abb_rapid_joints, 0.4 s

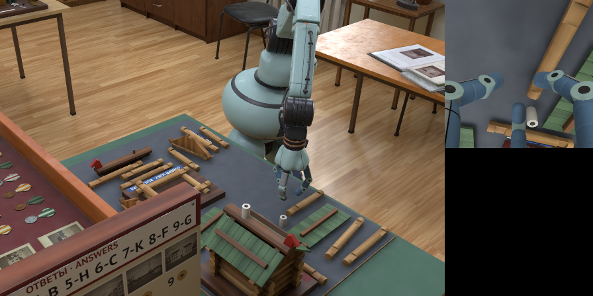R joints 42 40 92 6 40 -39, 388 -377 64, 0 -3 -100, 99 -13 1, 40, tips 0 -28 146, 24 14 147, -24 14 147. Torso joints 272. Base. Camera 1205 -1325 965, -65 55 -53, 64 77 2
MoveAbsJ [42.0,40.2,92.3,6.4,40.2,-38.9], vmax, fine, tool0;
g_MoveTo 39.7;
Set_thumb [0.0,-27.8,146.2];
Set_index [24.1,13.8,146.8];
Set_middle [-24.5,13.7,146.8];
Set_torso [272.1];
Set_base [0.0,0.0,0.0];

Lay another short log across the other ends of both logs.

MoveAbsJ [36.4,42.0,90.4,7.2,41.4,-44.8], vmax, fine, tool0;
g_MoveTo 40.1;
Set_thumb [0.0,-27.1,146.6];
Set_index [24.2,13.6,146.8];
Set_middle [-25.1,14.1,146.3];
Set_base [-0.1,0.1,0.0];
